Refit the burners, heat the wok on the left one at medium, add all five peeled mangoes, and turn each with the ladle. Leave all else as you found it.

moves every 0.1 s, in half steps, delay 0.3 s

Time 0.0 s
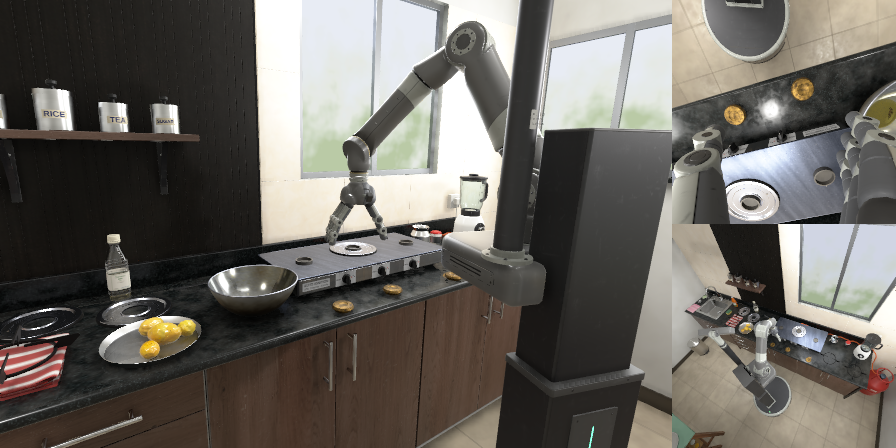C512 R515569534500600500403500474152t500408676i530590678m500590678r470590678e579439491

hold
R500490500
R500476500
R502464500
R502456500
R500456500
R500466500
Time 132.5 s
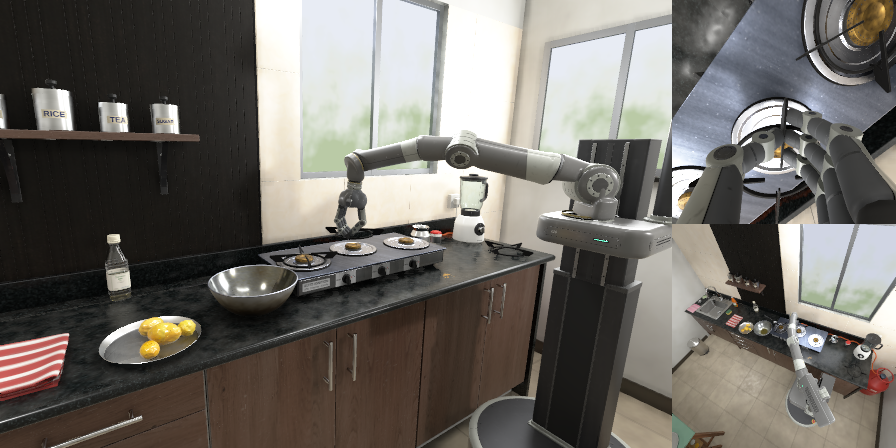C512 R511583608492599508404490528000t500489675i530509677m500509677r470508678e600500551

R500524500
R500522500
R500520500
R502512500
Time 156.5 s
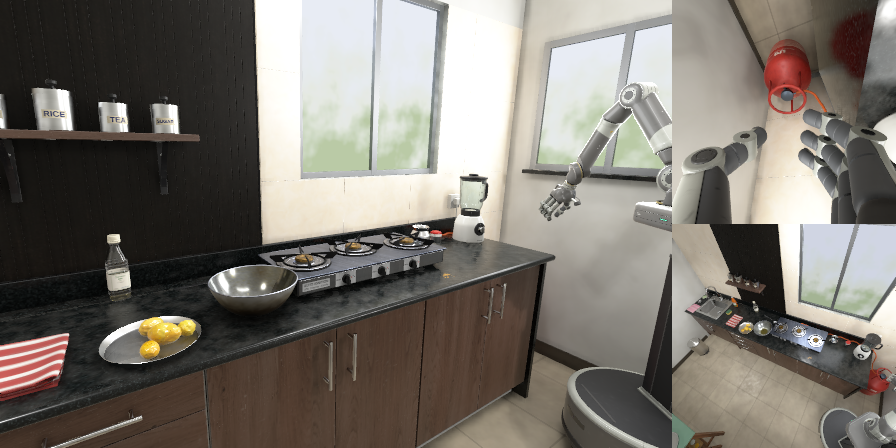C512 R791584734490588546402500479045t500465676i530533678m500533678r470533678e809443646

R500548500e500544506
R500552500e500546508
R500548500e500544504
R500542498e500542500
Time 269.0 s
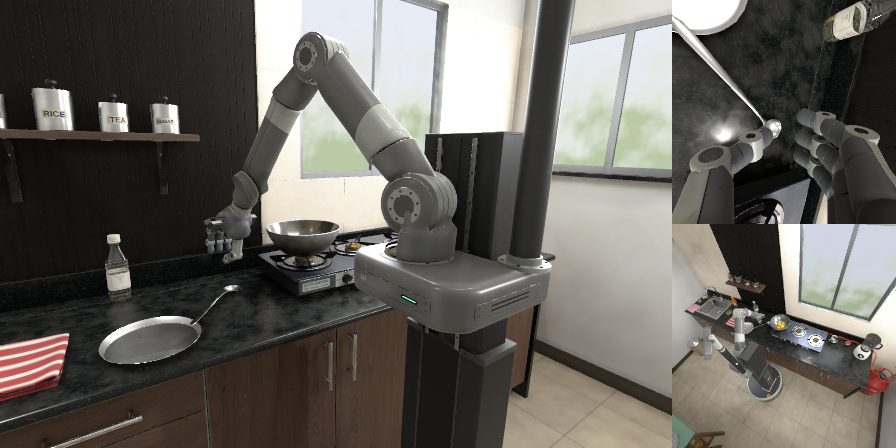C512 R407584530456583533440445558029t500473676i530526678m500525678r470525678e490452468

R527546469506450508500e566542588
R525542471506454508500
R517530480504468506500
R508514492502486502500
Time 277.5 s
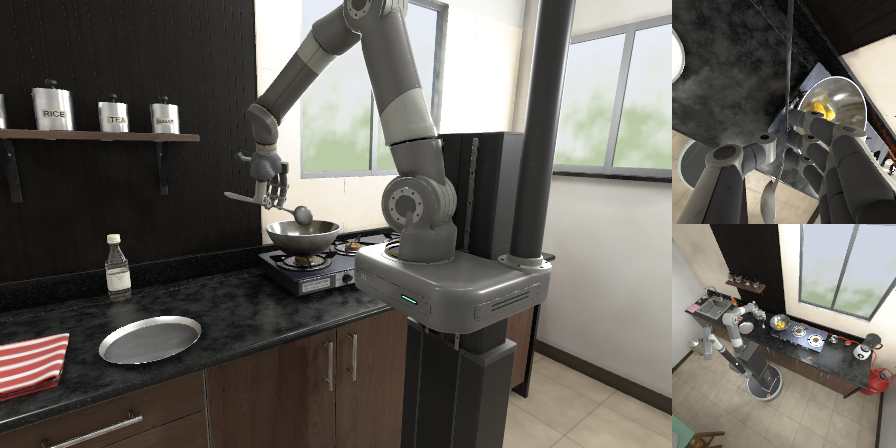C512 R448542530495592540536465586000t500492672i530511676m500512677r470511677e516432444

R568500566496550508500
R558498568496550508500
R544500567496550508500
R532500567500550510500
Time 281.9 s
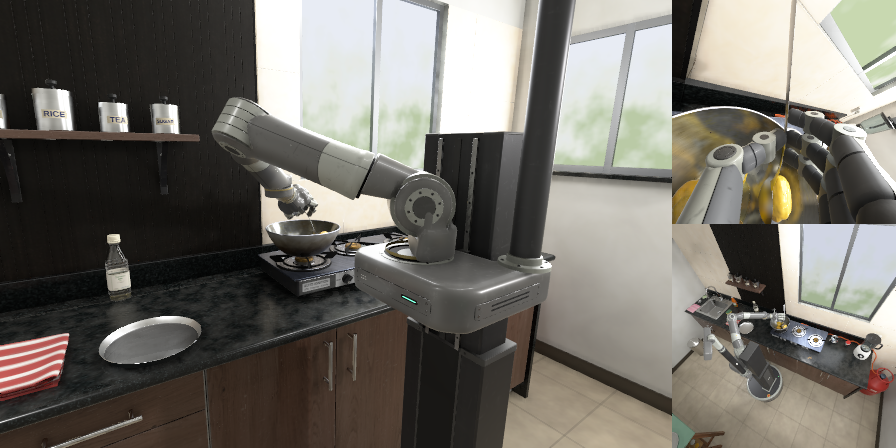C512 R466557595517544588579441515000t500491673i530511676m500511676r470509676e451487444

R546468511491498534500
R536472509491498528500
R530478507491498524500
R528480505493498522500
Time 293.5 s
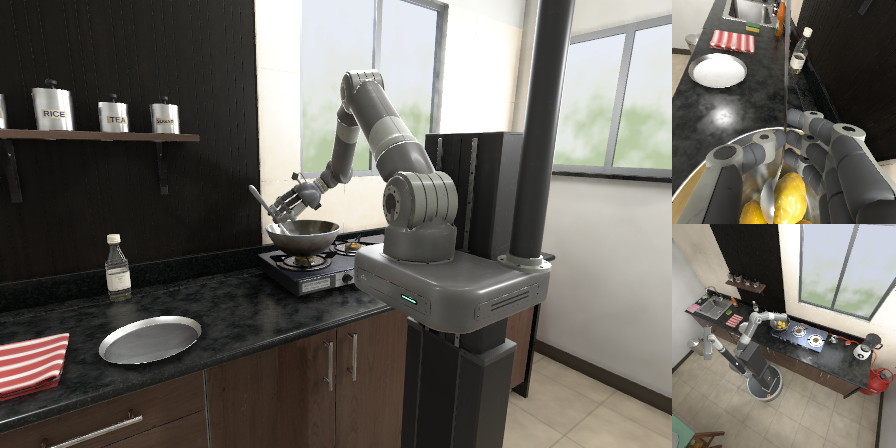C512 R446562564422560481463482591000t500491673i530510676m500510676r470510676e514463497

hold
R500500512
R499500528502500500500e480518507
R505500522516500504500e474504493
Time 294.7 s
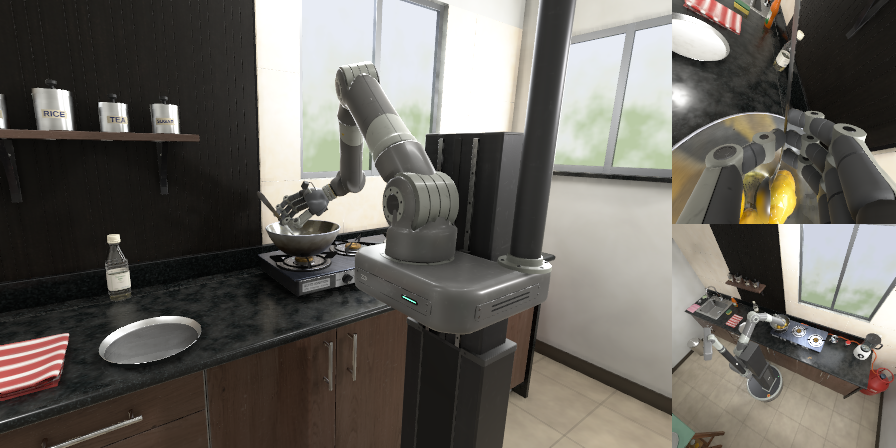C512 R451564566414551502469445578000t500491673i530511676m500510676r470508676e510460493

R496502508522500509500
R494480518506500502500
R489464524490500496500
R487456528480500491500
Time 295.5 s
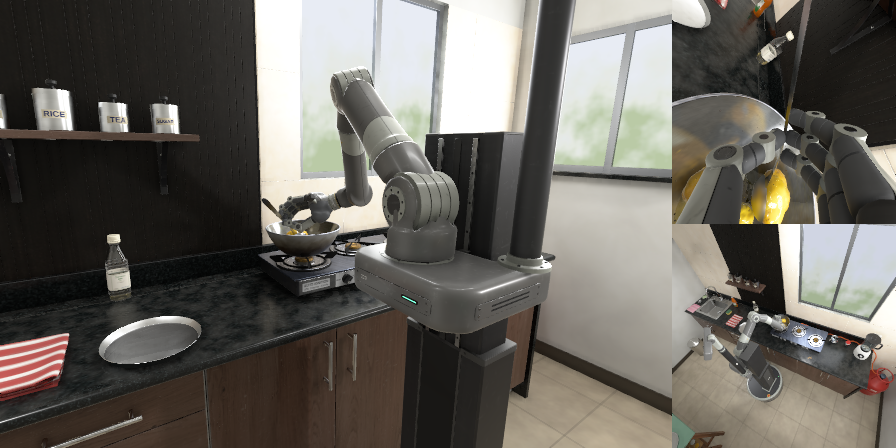C512 R452563570409539513477425561000t500490674i530512677m500510676r470506675e507463494

R477452551461500481500
R479456547462500483500
R483460544466502485500
R485466538472502487500
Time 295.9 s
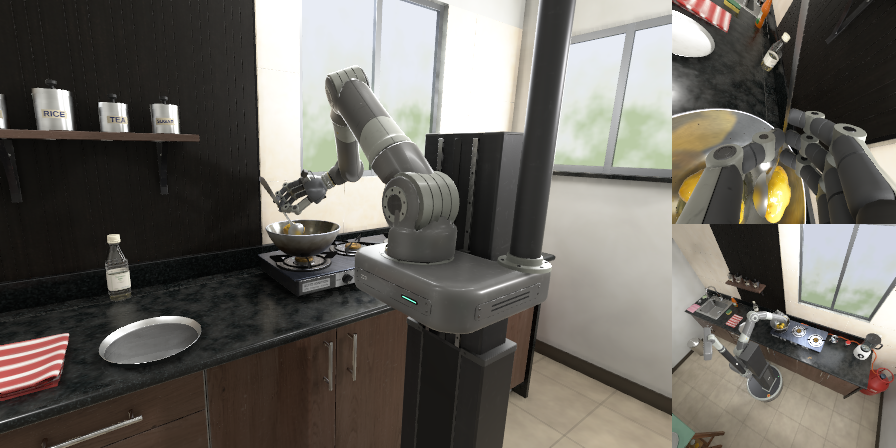C512 R448551579414552500468447579000t500490674i530511676m500509676r470505675e504464494

R485474532476500489500
R485478528478500491500
R489478524480500493500t500521489i500485493r500498499
R494472514482500494500i500490496r500492497
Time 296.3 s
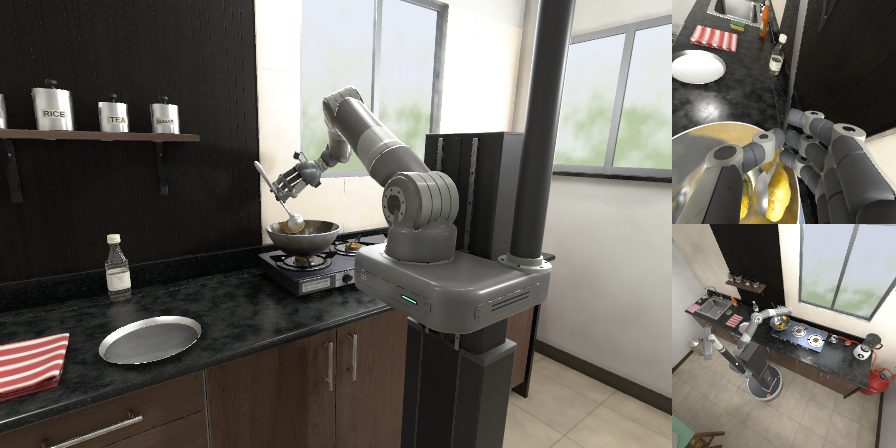C512 R444543588422561485464476590000t500490674i530511676m500509676r470505675e503477503

R498468506486500494500
R506476494498502484500t500521489i500492497r500489496
R516488482513504472500
R521488475517508470500
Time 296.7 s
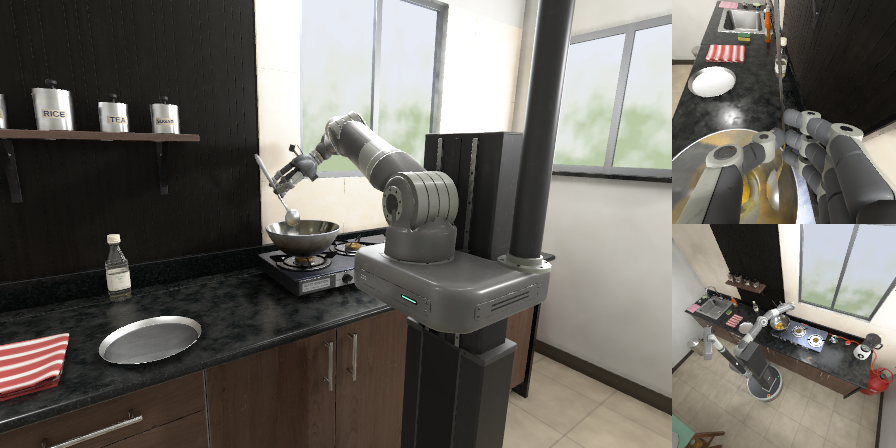C512 R442538592427563474463494593000t500490674i530506675m500509676r470509677e507492512

R533496479511520474500
R544504489505530478500
R548508491505536476500
R552508489505544472500
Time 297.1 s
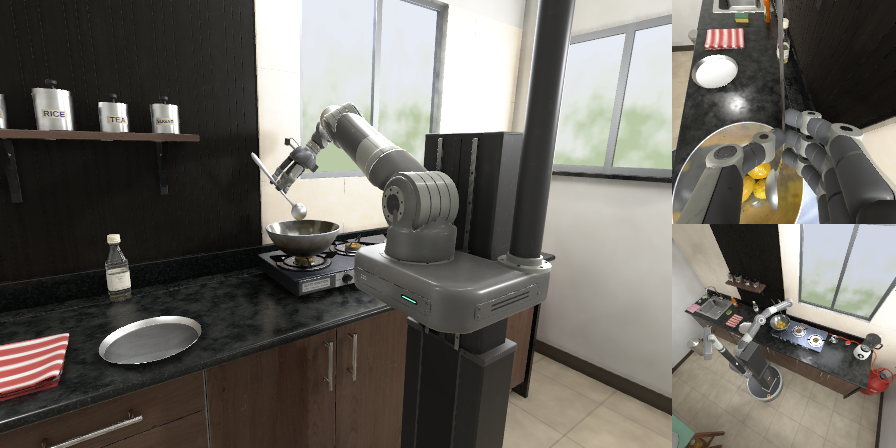C512 R445535590438576480466496594000t500490674i530507675m500509676r470508676e502482506

R556510490505550470500
R560512492505552468500
R560514494505552468500
R558514494505552468500
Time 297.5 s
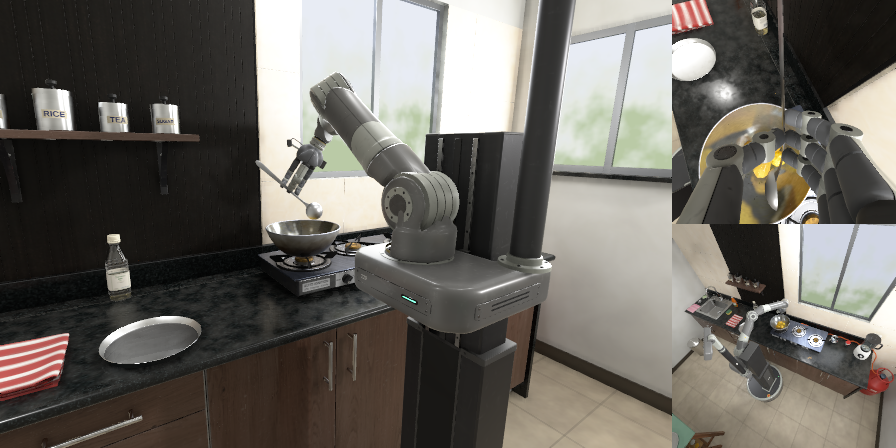C512 R455537588447585496488497599000t500490674i530507675m500509676r470508676e494467490

R554512493505548470500
R546510495505540474500
R532506497503530480500t500522489r500492497e459526479
R514504498500516488500
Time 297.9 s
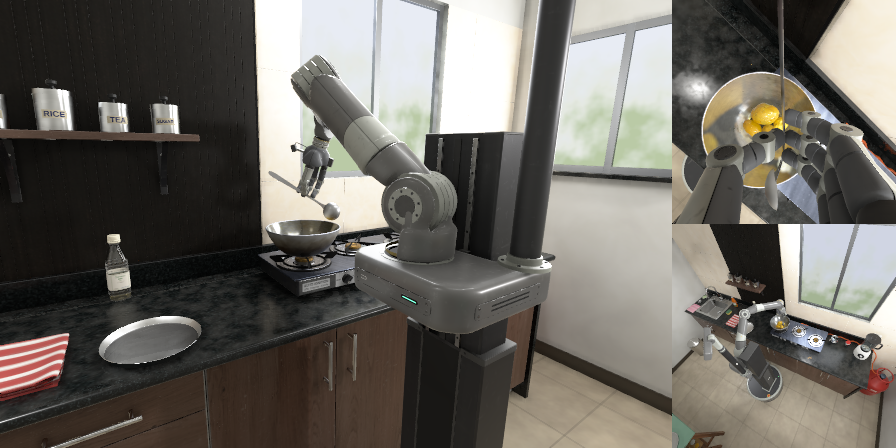C512 R470540587473595518532491594000t500490674i530507675m500509676r470508676e484462476

hold
hold
R502498500
hold
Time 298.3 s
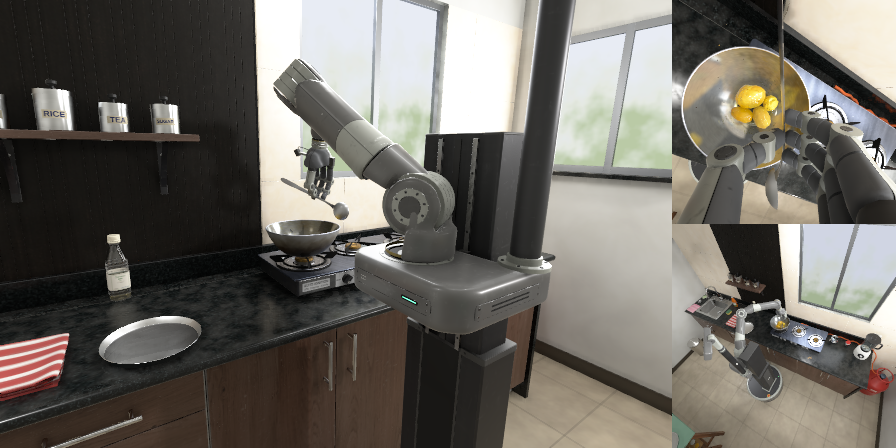C512 R478542586491597524551483585000t500490674i530507675m500510677r470508677e476466471

hold
Rt500522487i500492497m500484492r500491496
hold
hold
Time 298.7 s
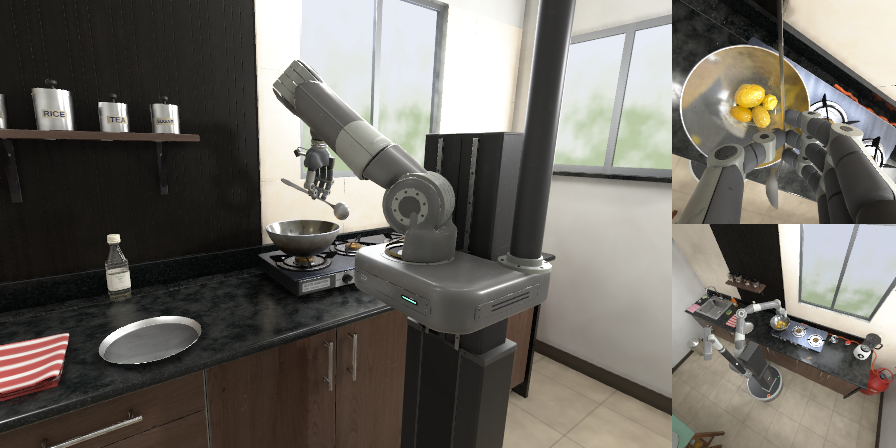C512 R478542586492597524551483585000t500490674i530507675m500510677r470509677e476466471

hold
hold
hold
hold
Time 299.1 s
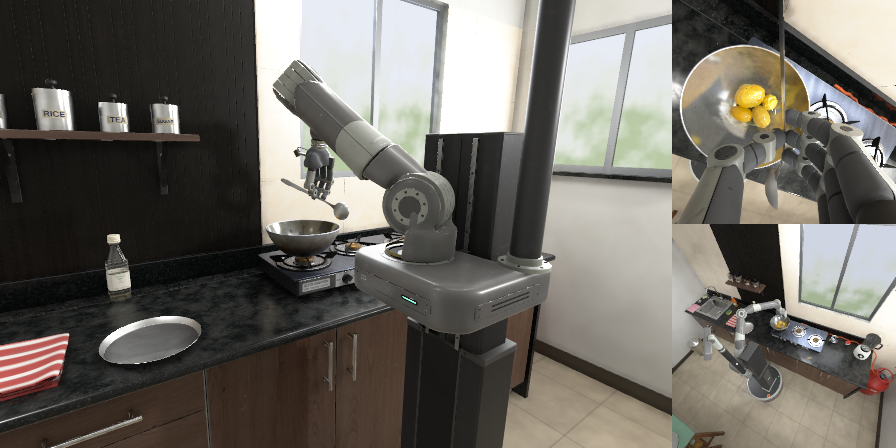C512 R478542586492597524550483585000t500490674i530507676m500510677r470508677e476466471

hold
hold
hold
hold
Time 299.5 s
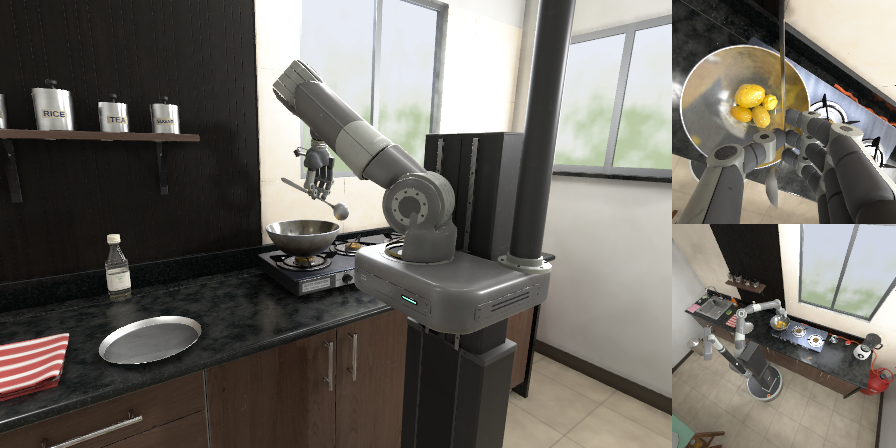C512 R478542586492597524550483585000t500491674i530508676m500510677r470508677e476466471

hold
Rt500520489m500481491
hold
Rt500517491i500495498m500478489r500494497
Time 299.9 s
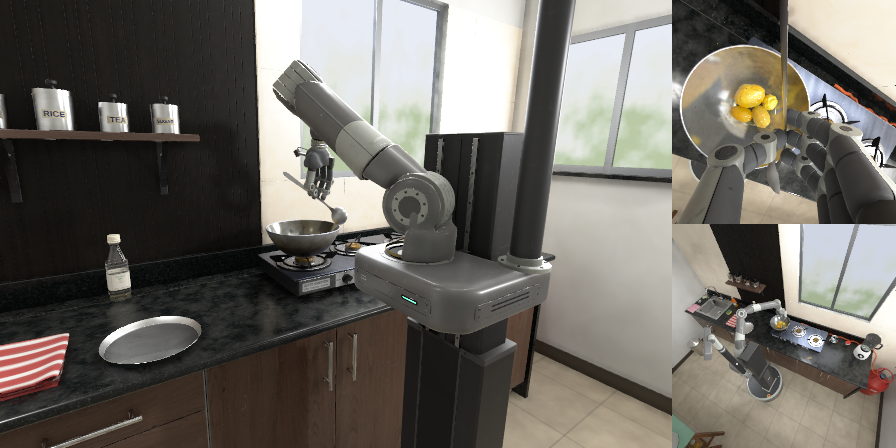C512 R478542586492597524550483585000t500492673i530507676m500511677r470506676e476466471

hold
Ri500497499m500475488r500497499
hold
hold
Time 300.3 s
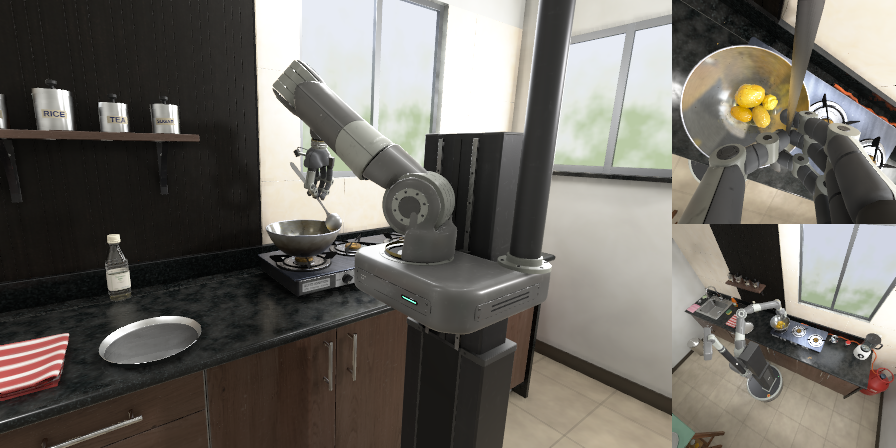C512 R478542586492597524550483585000t500495671i530503674m500514678r470500673e476466471

hold
hold
hold
hold
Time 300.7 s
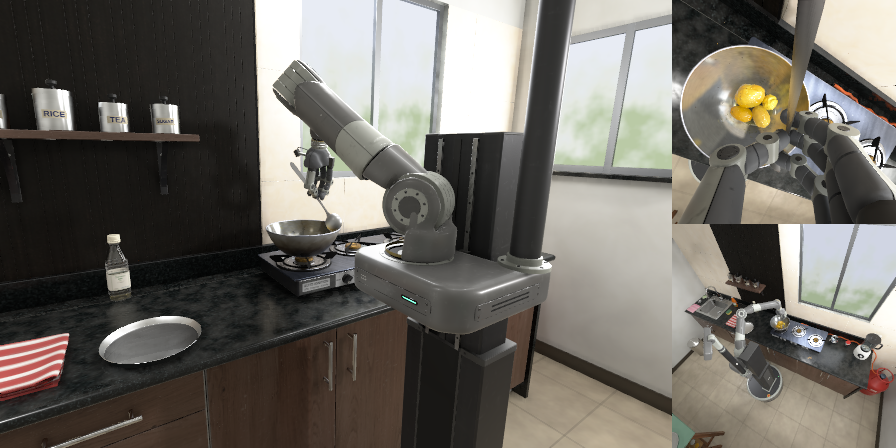C512 R478542586492597524550483585000t500495672i530504675m500514678r470497672e476466471

hold
Rm500474487
hold
hold
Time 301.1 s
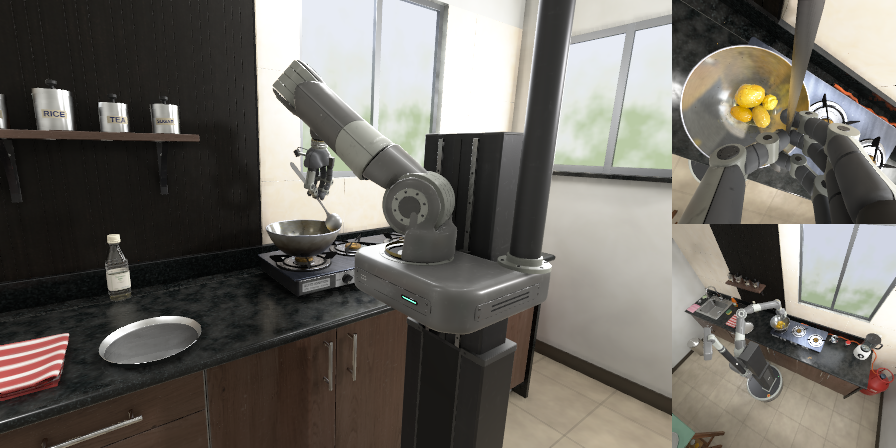C512 R478542586492597524550483585000t500495672i530504675m500514678r470497672e476466471

hold
hold
hold
hold
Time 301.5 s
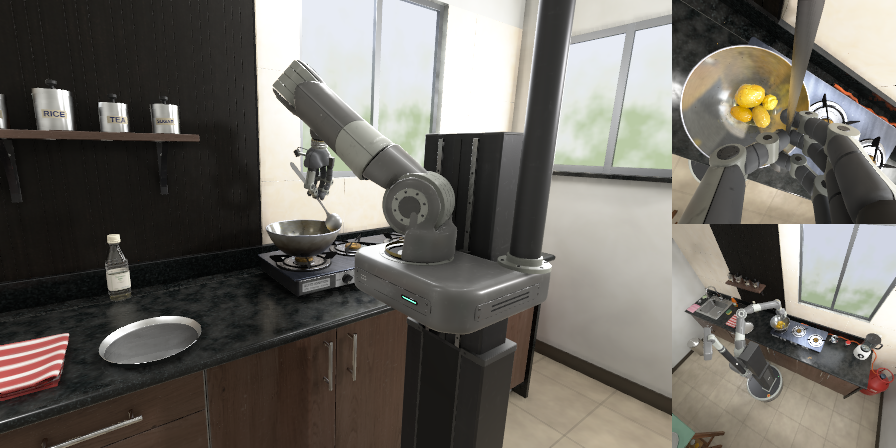C512 R478542586492597524550483585000t500495672i530504675m500514678r470497672e476466471

hold
Rt500516491i500497499m500473486
hold
hold
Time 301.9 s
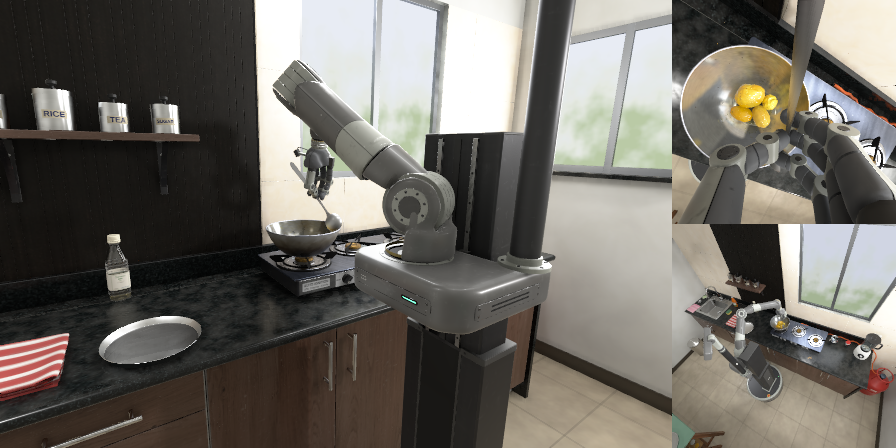C512 R478542586492597524550483585000t500495672i530504675m500514678r470497672e476466471

hold
hold
hold
hold
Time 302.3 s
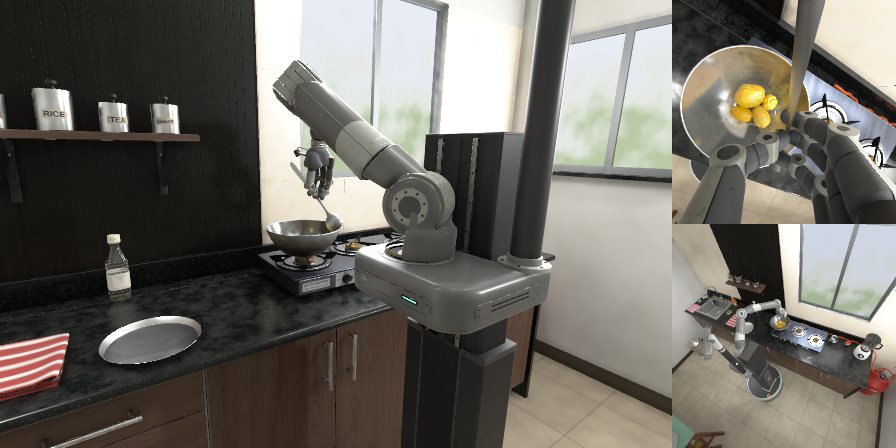C512 R478542586492597524550483585000t500495672i530504675m500514678r470497672e476466471

hold
hold
Rt500516492i500498499m500472485
hold
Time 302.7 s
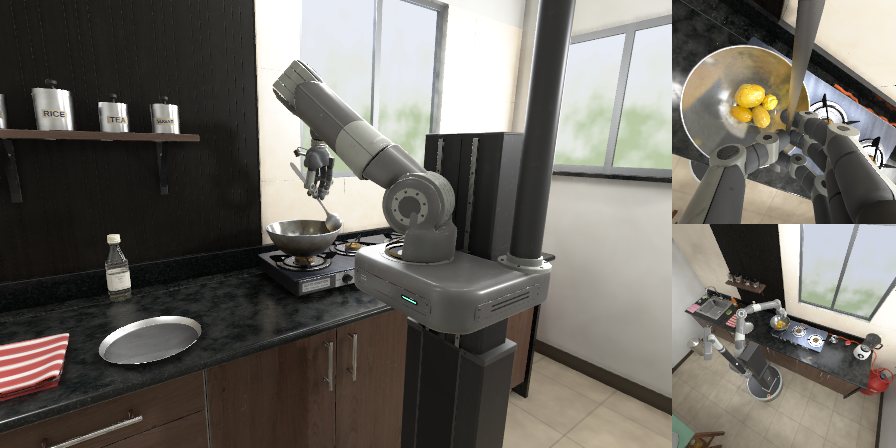C512 R478542586492597524550483585000t500495672i530504675m500514678r470497672e476466471

hold
hold
hold
hold
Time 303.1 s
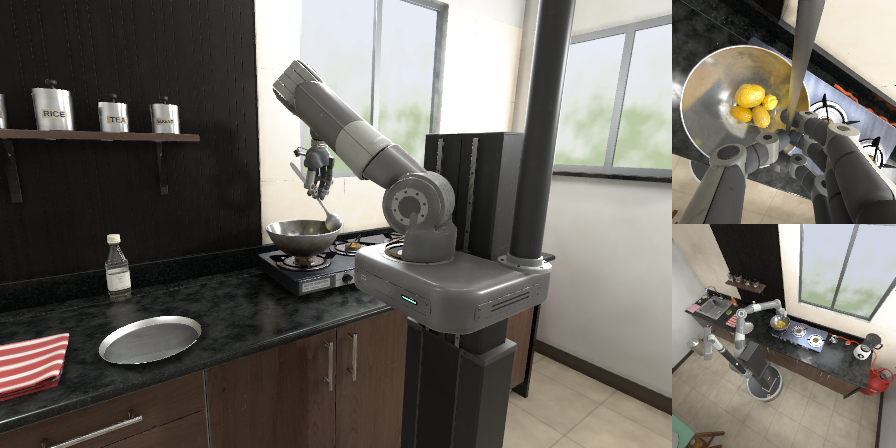C512 R478542586492597524550483585000t500495672i530504675m500514678r470497672e476466471

hold
hold
hold
hold
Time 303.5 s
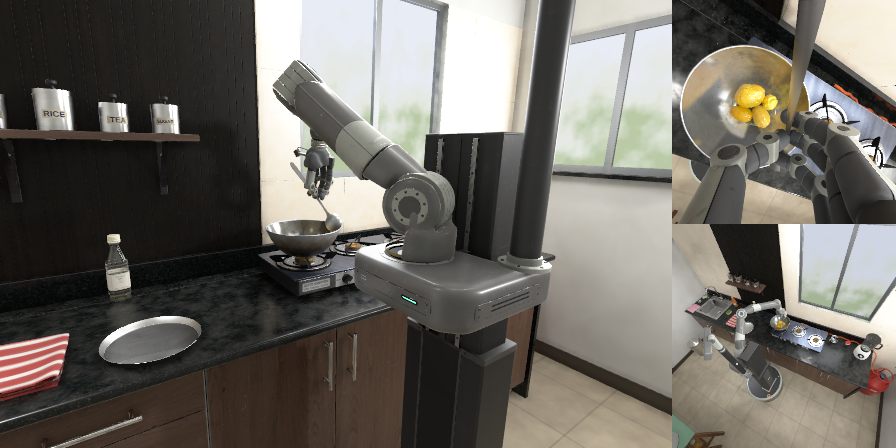C512 R478542586492597524550483585000t500495672i530504675m500514678r470497672e476466471

Ri500498500m500471484r500499500
hold
hold
hold
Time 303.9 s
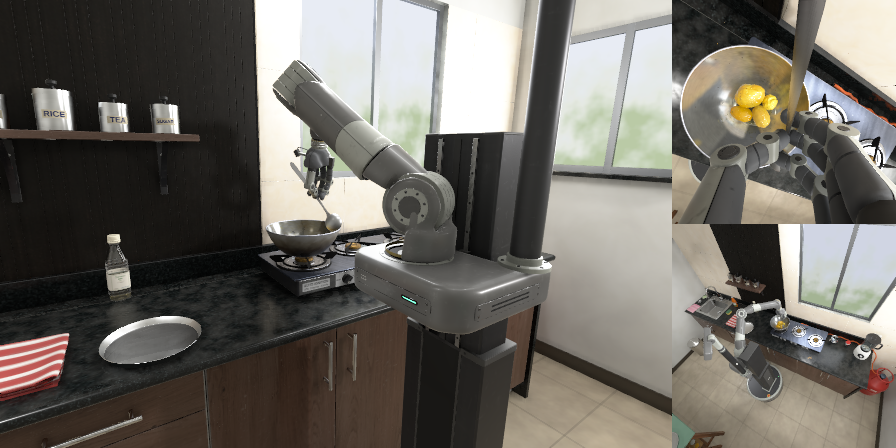C512 R478542586492597524550483585000t500495672i530504675m500514678r470497672e476466471

hold
hold
hold
hold
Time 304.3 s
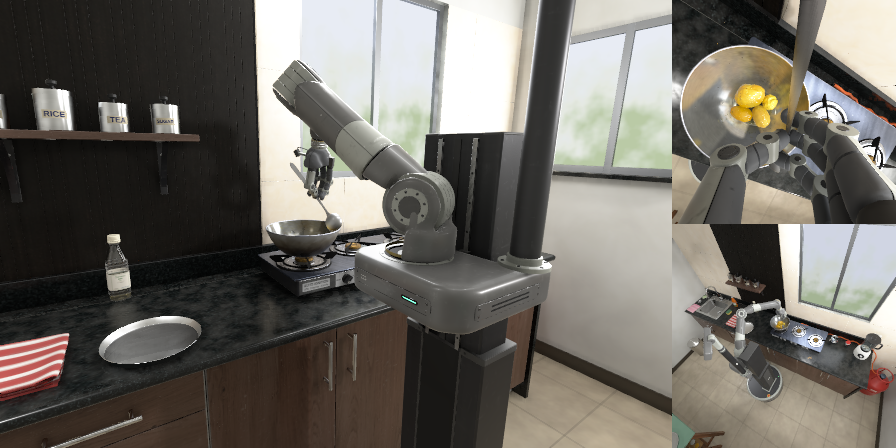C512 R478542586492597524550483585000t500495672i530504676m500514678r470496672e476466471

hold
Rt500516492m500470484
hold
hold
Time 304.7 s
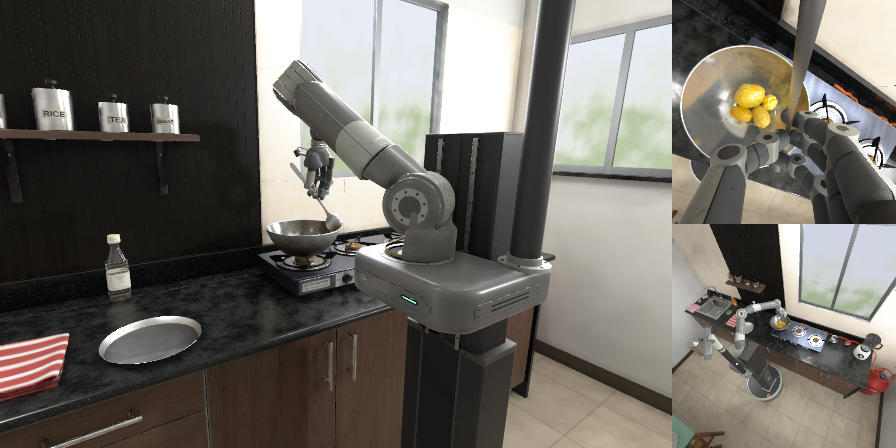C512 R478542586492597524550483585000t500495672i530504676m500514678r470496672e476466471

hold
hold
hold
Ri500497499m500469483
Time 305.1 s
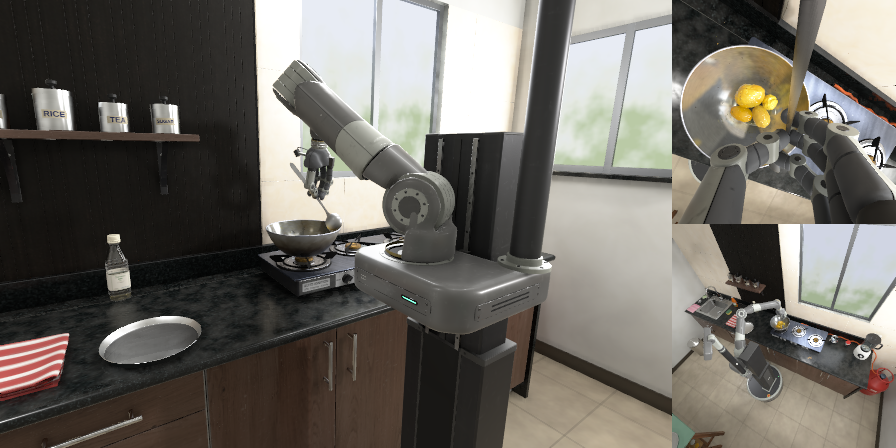C512 R478542586492597524550483585000t500495673i530504676m500514678r470496672e476466471

hold
hold
hold
hold
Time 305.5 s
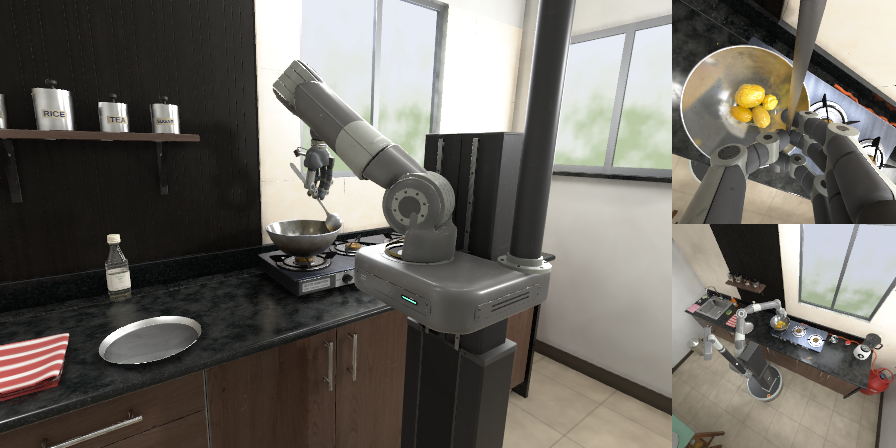C512 R478542586492597524550483585000t500495673i530504676m500514678r470496672e476466471

hold
hold
hold
hold
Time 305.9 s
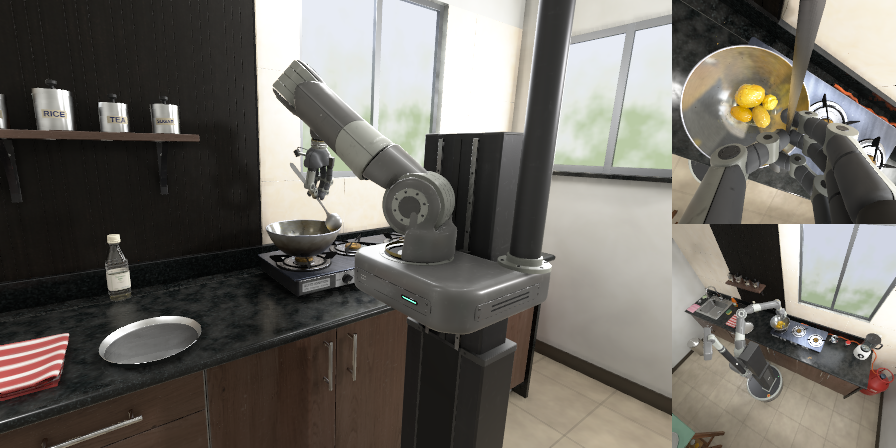C512 R478542586492597524550483585000t500495673i530504676m500513678r470496672e476466471

hold
hold
hold
hold
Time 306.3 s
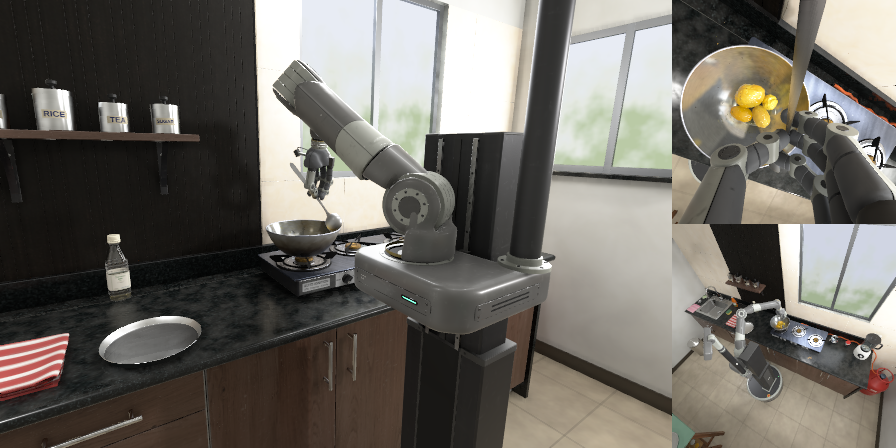C512 R478542586492597524550483585000t500495673i530504676m500513678r470496672e476466471

R492482494
R480464487
R465462477502494494500
R451474469502490488500
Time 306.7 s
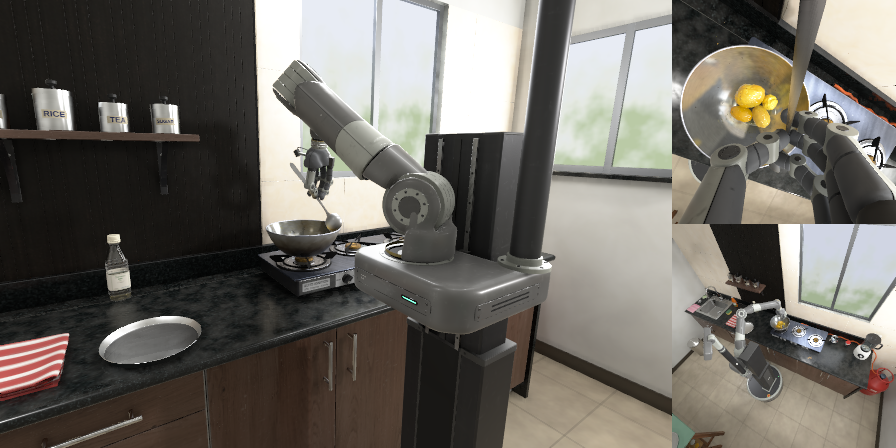C512 R478542586492597524550483585000t500495673i530504676m500513678r470496672e476466471

R435488460504486484500
R425496456509482480500
R415500448511482480500e454516433
R408500441508484482500e454522431
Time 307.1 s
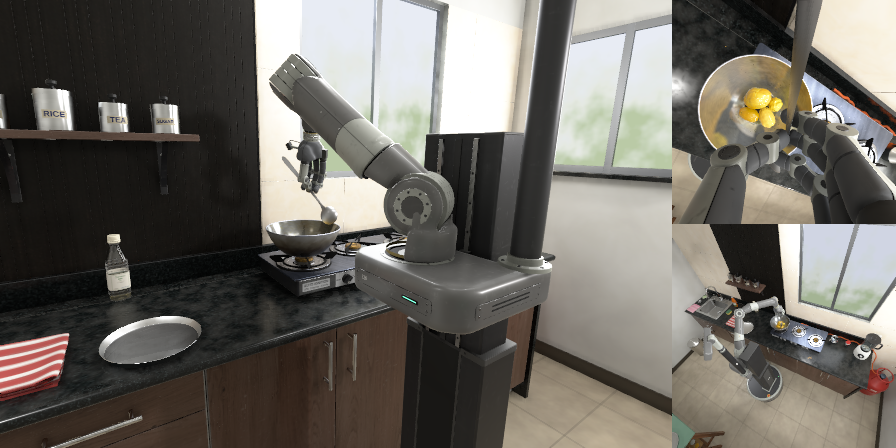C512 R471535582495597525546480586000t500495673i530504676m500513678r470496672e474464465

R404500439506484484500e462522435
R406500441506486486500
R409500446508486486500
R411502446508486484500
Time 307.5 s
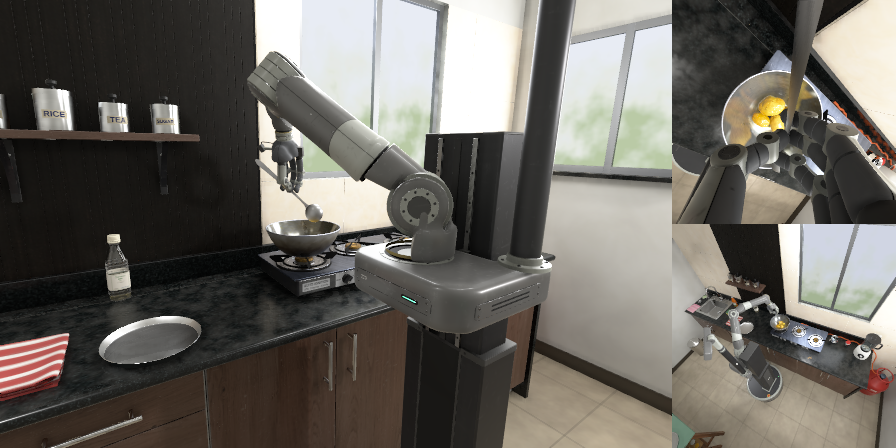C512 R452534570505595532531468590000t500495673i530504676m500513678r470496672e465467451

R409504444508484482500
R408508441511480480500e469542451
R406520441513478478500
R407536443513478478500
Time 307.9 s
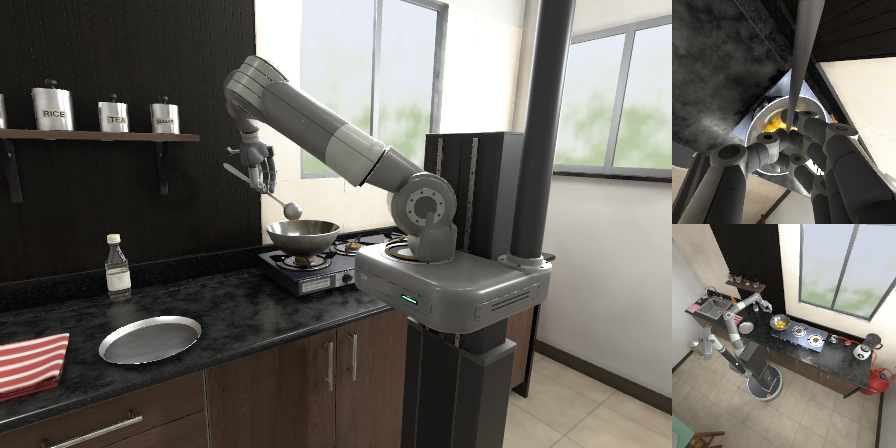C512 R432534558511592538517460590000t500495673i530504676m500513678r470496672e458473438

R419556450515478478500
R433574456519476480500
R447592463520476485500
R461602471522478487500e480584433
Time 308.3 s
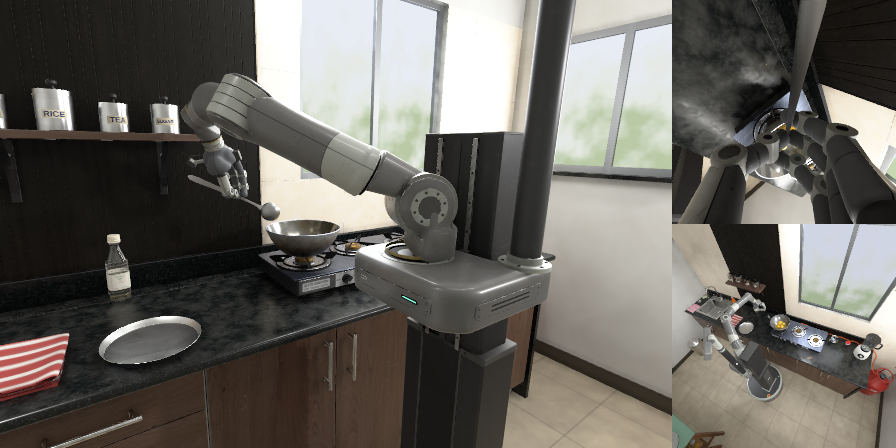C512 R411539545518585549495451587000t500495673i530504676m500513678r470496672e451483428

R474608481522480489500t500515493i500498500r500499500e484590440
R482610488520480489500e489590448
R486612490518480488500e493592458
R488612490518480490500e499594460
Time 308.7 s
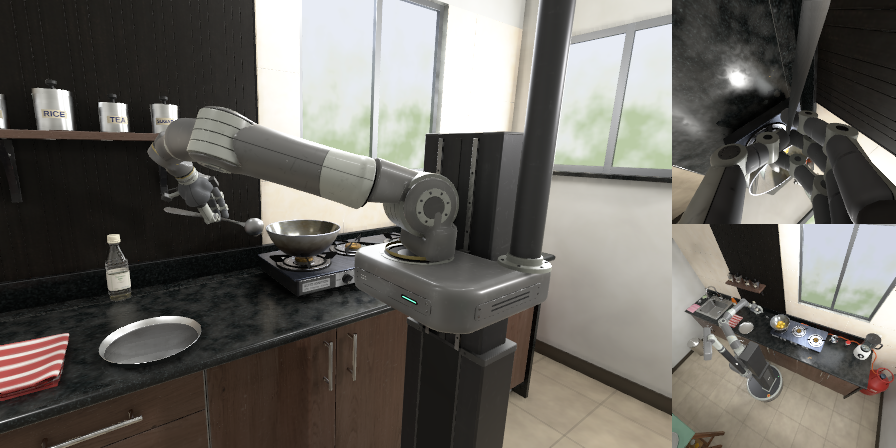C512 R399558537519574564474441576000t500495673i530504676m500513678r470496672e446500415

R490612490518482490500t500516492i500497499m500468483r500499500
R492608492516482490500
R498594498512486492500
R504580504508492496500
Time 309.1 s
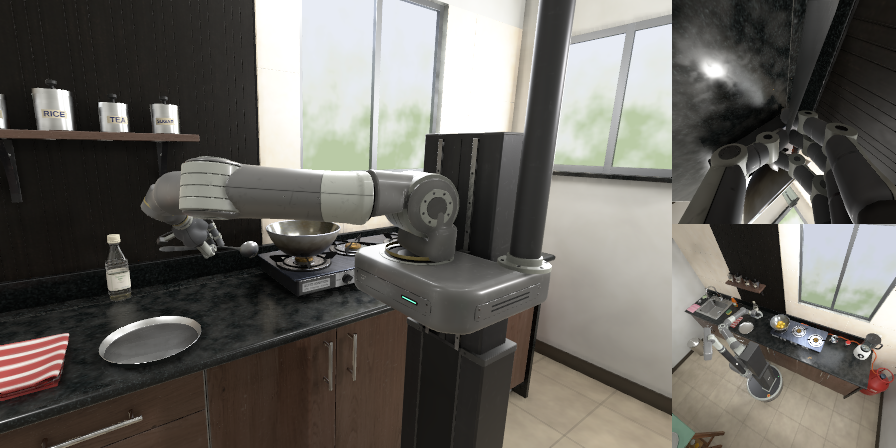C512 R395583535515562577457434562000t500495673i530504677m500513678r470495672e444520405

R508570508504496498500
R510560510502498500500
R510546508
R506534504
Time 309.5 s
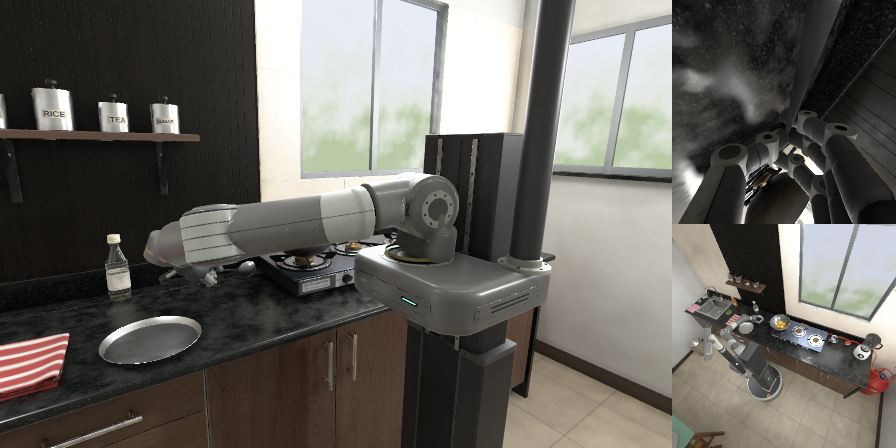C512 R394604534511553584448431550000t500495673i530504677m500513678r470494672e446539402

R502528500
R502524500t500513494i500498499m500479490
R500512502t500504498i500499500m500491497
R498500502t500499500i500501500m500501500r500501500
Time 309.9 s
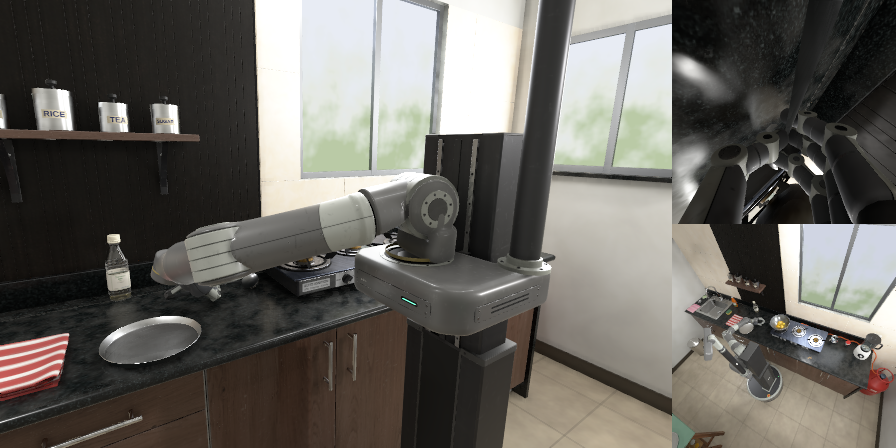C512 R395615536510553584448431549000t500495673i530504677m500513678r470494672e447547404

R498496502t500498500i500502500m500501500r500502500
R498496502t500500499i500500499m500499499r500501500
R500496502494496504500t500499500i500501499m500500499r500502500e498482498
R502496500488492506500t500496500i500503499m500503499r500504500
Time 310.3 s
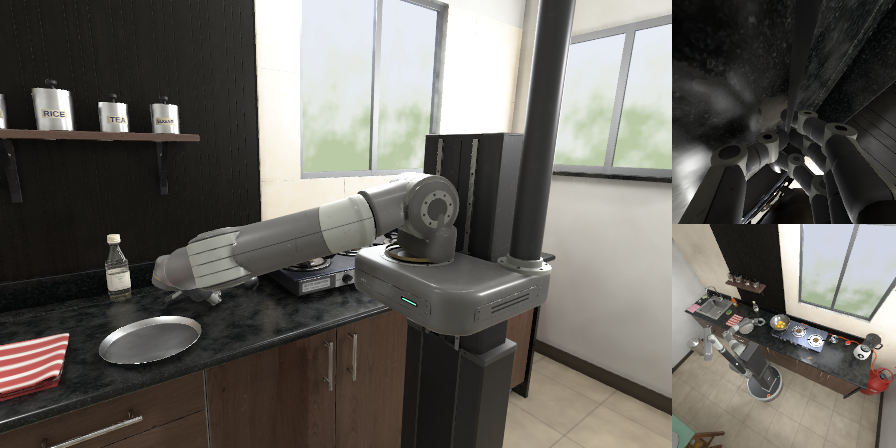C512 R395618536510553584448431549000t500494674i530504678m500514679r470494672e447549405

R506496500482490508500t500484501i500517500m500513499r500520504
R508498500478490509500t500489502i500511501m500505500r500513505
R508498500476488511500t500481502i500516501m500509501r500519505
R510500498476488511500t500489501i500506501m500503501
